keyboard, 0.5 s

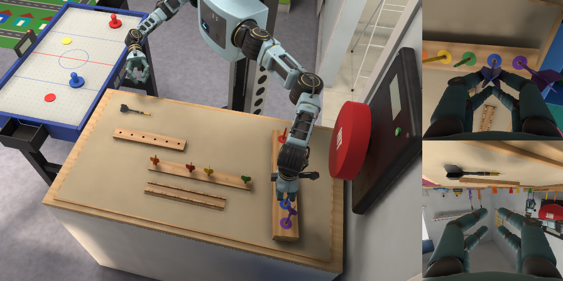R -309 1021 1065, 20 18 -96, 98 0 21, 15, tips 18 -16 131, 19 16 131, -19 16 131, -19 -16 131. L 237 997 510, 8 100 4, -3 4 -100, 0, tips 19 7 128, 19 -8 129, -19 -4 130, -19 4 130. Base. Camera 1142, 0 81 58, 100 0 0

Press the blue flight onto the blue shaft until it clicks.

R> d1 s1 L> r2 s1
